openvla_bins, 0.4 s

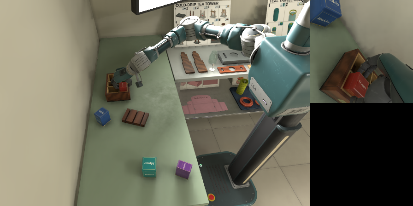R -173 -95 1035, -4 36 93, -99 10 -8, 47, tips 15 16 124, 24 78 126, 6 78 125, -10 41 62, -21 40 56. Base. Camera 787, 0 -67 -74

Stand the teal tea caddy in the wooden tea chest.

140 126 72 113 130 131 194 128 117 128 128 138 128 128 138 128 128 128 130 128 128 131 128 128 128
